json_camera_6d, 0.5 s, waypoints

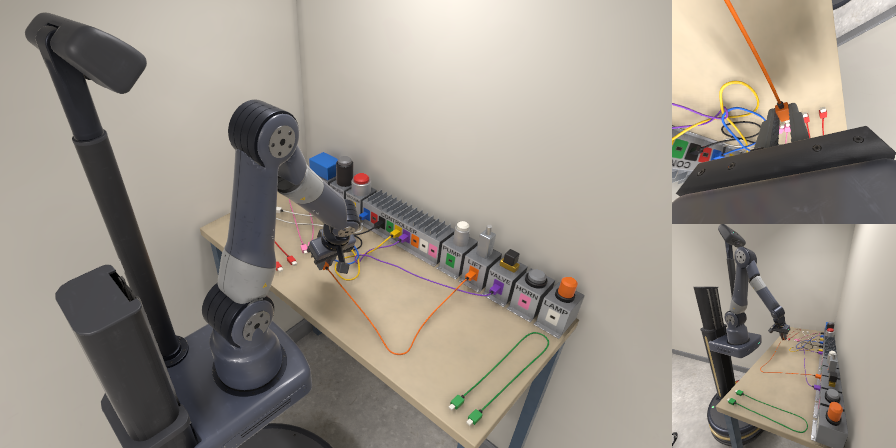R -30 104 1286, -20 53 83, -85 33 -42, 17. Base. Camera 939, -3 -80 -60
{"arm": {"position": [-0.030, 0.104, 1.286], "rotation": [0.489, 0.786, -0.380, -0.848, 0.326, -0.418], "gripper": 0.017}, "base": [0.000, 0.000, 0.000]}

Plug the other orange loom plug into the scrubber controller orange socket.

{"arm": {"position": [0.057, 0.060, 1.303], "rotation": [-0.029, 0.879, -0.476, -0.999, -0.010, 0.042], "gripper": 0.000}, "base": [0.000, 0.000, 0.000]}
